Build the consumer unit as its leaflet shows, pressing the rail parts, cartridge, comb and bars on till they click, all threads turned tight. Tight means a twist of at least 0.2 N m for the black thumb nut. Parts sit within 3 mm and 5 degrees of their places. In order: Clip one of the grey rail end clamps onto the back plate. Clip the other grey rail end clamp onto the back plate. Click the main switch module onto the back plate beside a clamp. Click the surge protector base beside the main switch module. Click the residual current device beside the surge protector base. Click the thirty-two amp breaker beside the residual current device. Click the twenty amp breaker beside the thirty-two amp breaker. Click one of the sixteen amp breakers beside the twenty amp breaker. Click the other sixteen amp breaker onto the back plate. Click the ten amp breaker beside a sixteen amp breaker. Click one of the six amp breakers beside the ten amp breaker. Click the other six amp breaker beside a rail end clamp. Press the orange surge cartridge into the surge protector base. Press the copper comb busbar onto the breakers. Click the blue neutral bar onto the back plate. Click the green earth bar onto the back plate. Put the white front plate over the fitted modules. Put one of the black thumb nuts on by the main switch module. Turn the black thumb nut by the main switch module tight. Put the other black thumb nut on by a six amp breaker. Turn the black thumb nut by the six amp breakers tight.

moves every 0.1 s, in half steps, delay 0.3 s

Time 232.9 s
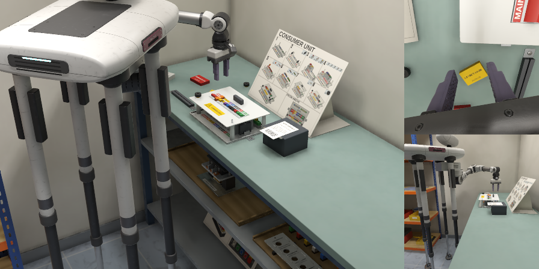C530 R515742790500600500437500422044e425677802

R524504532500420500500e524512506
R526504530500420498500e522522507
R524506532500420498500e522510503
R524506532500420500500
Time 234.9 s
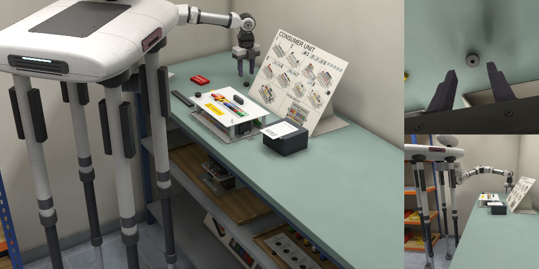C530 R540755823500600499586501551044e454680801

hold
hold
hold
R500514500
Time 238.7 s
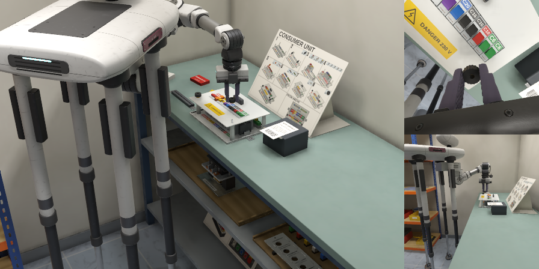C530 R524733717500600500600500506023e471674793

R500530498
R500518502
R500508502
hold
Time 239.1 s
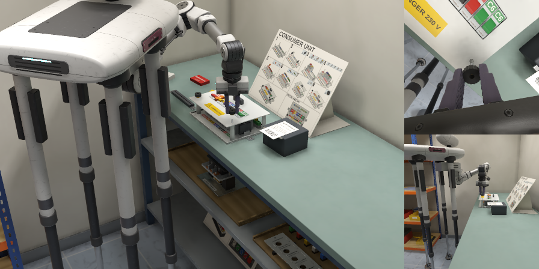C530 R524739708500600500600500503023e482674787

hold
hold
R500508500
R500516500
R502518500
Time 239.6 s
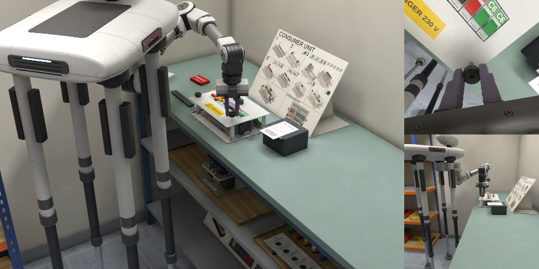C530 R524741708500600499600500503023e482675788

R502514500
R500512500
R500514500
R500514500
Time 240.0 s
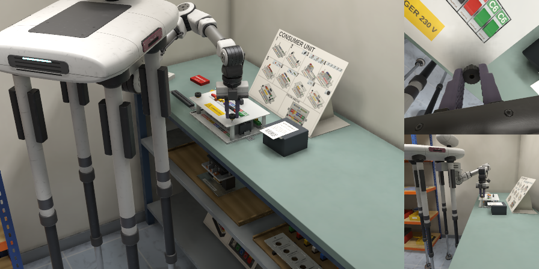C530 R524744708500600499600500503023e482676788

R500508500
hold
hold
R500502500500546498500
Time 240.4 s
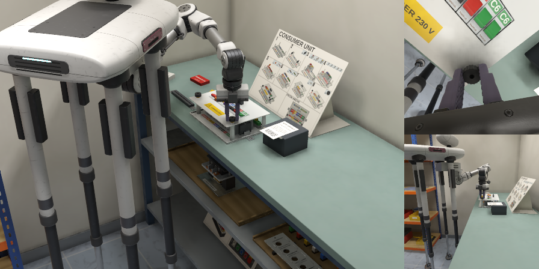C530 R524746708500600500600500503023e483677788

R500502500500594498500e510534505
R500502500500614500500
R500502500500616498500
R498502500500616498500
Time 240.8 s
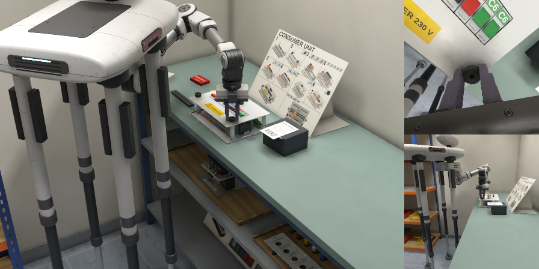C530 R524746708500600500600500491023e483678788

R498502500500616498500e506536506
R498502500500616498500
R498502502500616498500
R498502502500616500500
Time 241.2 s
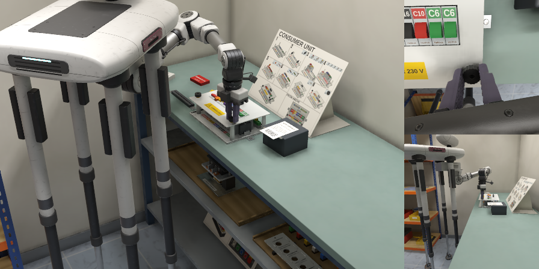C530 R524746708500600500561500421023e485685789

R498502502500616500500e504536506
R498502502500616500500
R498502504500616500500
R498502504500616500500
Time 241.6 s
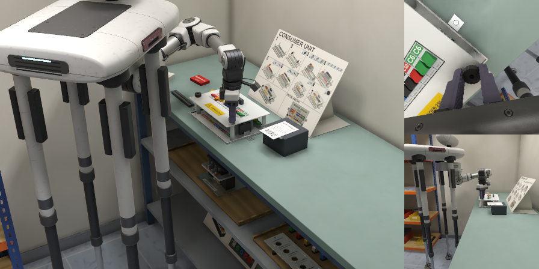C530 R524746708500600500482500402023e486691790

R498500504500616500500
R498500504500616500500
R498500504500616500500
R500500506500616500500e496494502
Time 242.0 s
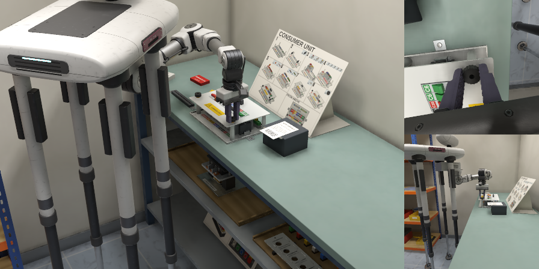C530 R524746708500600500415500448023e488697790

R500500506500616500500
R500500506500614498500
R500500504500614498500
R502500504500616498500e498498500
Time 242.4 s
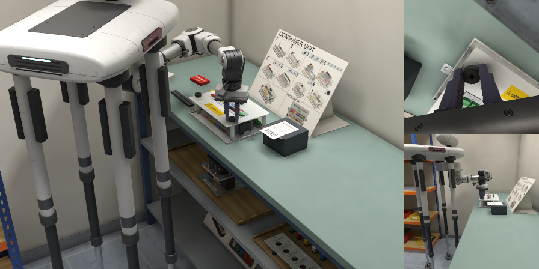C530 R524746708500600500404500528023e488700789

R502500504500616498500e494480502
R502500504500616498500
R502500504500616498500
R502500502500616498500
